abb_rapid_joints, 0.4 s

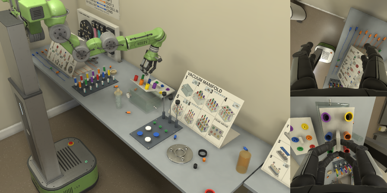R joints 20 35 54 8 109 157 -89, 536 -376 224, -33 7 -94, -94 -2 33, 3, tips 18 -10 146, 18 9 146, -18 5 145, -18 -5 145. L joints 85 11 78 26 113 156 -133, 122 686 285, 0 -1 -100, 95 32 0, 126, tips 18 74 147, 18 -74 147, -18 -74 147, -18 74 147. Torso joints 785. Base. Camera -505 -1670 1204, 51 64 -58, 78 -62 0
T_ROB_R: MoveAbsJ [20.1,34.5,53.8,8.2,109.2,156.8,-89.0], vmax, fine, tool0;
T_ROB_R: g_MoveTo 3.2;
T_ROB_R: Set_thumb [18.4,-10.1,145.8];
T_ROB_R: Set_index [18.4,9.1,146.3];
T_ROB_R: Set_middle [-18.4,4.7,144.8];
T_ROB_R: Set_ring [-18.4,-4.7,144.8];
T_ROB_L: MoveAbsJ [85.4,10.7,78.2,26.4,113.5,155.6,-133.1], vmax, fine, tool0;
T_ROB_L: g_MoveTo 126.1;
T_ROB_L: Set_thumb [18.4,74.0,146.6];
T_ROB_L: Set_index [18.4,-74.1,146.5];
T_ROB_L: Set_middle [-18.4,-74.1,146.5];
T_ROB_L: Set_ring [-18.4,74.1,146.5];
Set_torso [785.0];
Set_base [0.0,0.0,0.0];

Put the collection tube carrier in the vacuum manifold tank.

T_ROB_R: MoveAbsJ [20.9,34.8,50.6,10.3,110.1,155.0,-88.4], vmax, fine, tool0;
T_ROB_R: g_MoveTo 0.0;
T_ROB_R: Set_thumb [18.4,16.0,130.4];
T_ROB_R: Set_index [18.4,-28.7,120.7];
T_ROB_R: Set_middle [-18.4,-28.5,121.0];
T_ROB_R: Set_ring [-18.4,28.5,121.0];
T_ROB_L: MoveAbsJ [85.4,10.6,78.3,26.5,113.6,155.5,-133.0], vmax, fine, tool0;
Set_base [0.2,0.0,0.0];
